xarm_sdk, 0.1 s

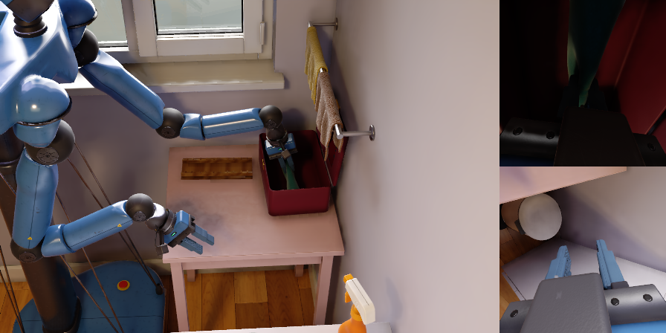R 424 -198 140, 73 0 -68, 68 1 73, 39. L 702 191 76, 29 1 -96, 96 2 29, 14. Base. Camera 495 -1392 1468, 4 75 -66, 100 -5 0
right.set_servo_cartesian([424.0, -198.4, 140.3, 133.1, 0.5, 90.2])
right.set_gripper_position(351)
left.set_servo_cartesian([701.8, 191.4, 75.6, 163.0, -0.3, 91.2])
left.set_gripper_position(130)
base.move(0.0, 0.0, 0.0)

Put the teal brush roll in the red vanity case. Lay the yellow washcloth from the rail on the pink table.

right.set_servo_cartesian([423.9, -198.4, 140.3, 133.1, 0.5, 90.2])
left.set_servo_cartesian([700.0, 191.1, 74.9, 164.1, -0.1, 90.9])
left.set_gripper_position(64)
base.move(0.0, 0.1, 0.0)
